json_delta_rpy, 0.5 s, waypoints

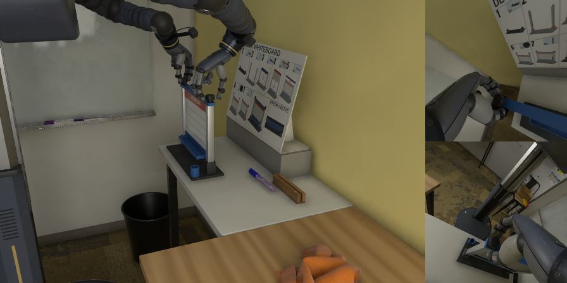R 480 -93 265, 0 0 -100, -99 14 0, 35, tips 15 21 125, 24 72 126, 6 72 125, -10 40 66, -21 39 60. L 487 164 265, 0 0 -100, -74 -67 0, 34, tips 14 -22 124, 24 -72 125, 6 -71 125, -10 -40 66, -22 -39 60. Camera 19 -1165 571, 37 85 -36, 92 -40 0

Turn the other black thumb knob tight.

{"right": {"position": {"x": 0.0, "y": 0.4, "z": 0.0}, "rotation": {"roll": 0.0, "pitch": 0.0, "yaw": -0.5}, "grip": 0.08, "thumb": {"thumb_x": 0.0, "thumb_y": 6.5, "thumb_z": -0.8}, "index": {"index_x": 0.0, "index_y": -10.5, "index_z": 0.1}, "middle": {"middle_x": 0.0, "middle_y": -7.1, "middle_z": 0.1}, "ring": {"ring_x": 0.0, "ring_y": -0.1, "ring_z": 0.3}, "little": {"little_x": -0.1, "little_y": -0.1, "little_z": -0.2}}, "left": {"position": {"x": 0.1, "y": 0.8, "z": -0.3}, "rotation": {"roll": 0.0, "pitch": 0.0, "yaw": -0.5}, "grip": 0.21, "thumb": {"thumb_x": 0.7, "thumb_y": -6.6, "thumb_z": 0.0}, "index": {"index_x": 0.1, "index_y": 9.2, "index_z": 0.1}, "middle": {"middle_x": -0.2, "middle_y": 7.6, "middle_z": 0.1}, "ring": {"ring_x": 0.0, "ring_y": 0.0, "ring_z": 1.0}, "little": {"little_x": 1.0, "little_y": 0.0, "little_z": 0.0}}}
